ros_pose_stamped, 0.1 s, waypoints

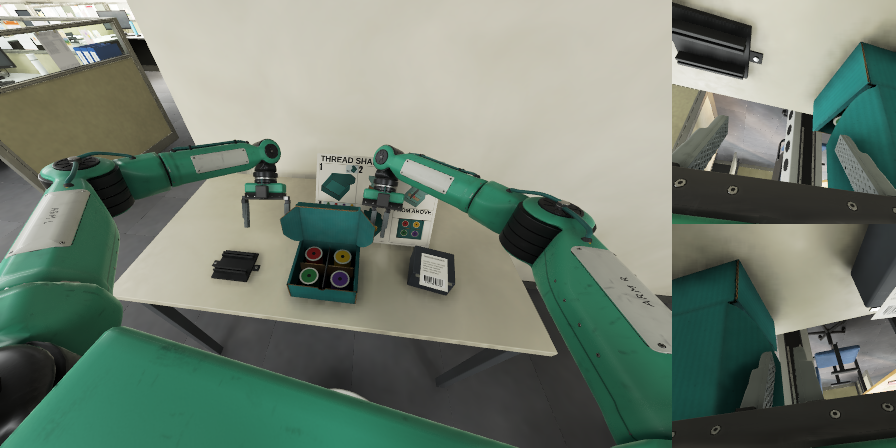R 585 10 159, -64 -1 -77, 2 -100 0, 20. L 540 338 159, -62 -15 -77, 22 -97 0, 110. Base. Head 14 46. Camera 135 22 650, 67 17 -72, 24 -97 0
right_pose: {position: {x: 0.5847, y: 0.0101, z: 0.1585}, orientation: {x: 0.940, y: 0.008, z: -0.340, w: 0.001}}
right_gripper: {position: 0.0201}
left_pose: {position: {x: 0.5397, y: 0.3384, z: 0.1590}, orientation: {x: 0.935, y: 0.106, z: -0.337, w: 0.039}}
left_gripper: {position: 0.1100}
base: {forward: 0.0000, left: 0.0000, turn_left: 0.000}
head: {pan: 0.244, tilt: 0.805}

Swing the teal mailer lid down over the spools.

right_pose: {position: {x: 0.5804, y: 0.0193, z: 0.1605}, orientation: {x: 0.942, y: 0.010, z: -0.336, w: 0.001}}
left_pose: {position: {x: 0.5377, y: 0.3297, z: 0.1590}, orientation: {x: 0.929, y: 0.105, z: -0.352, w: 0.042}}
base: {forward: 0.0000, left: 0.0002, turn_left: 0.000}
head: {pan: 0.247, tilt: 0.805}
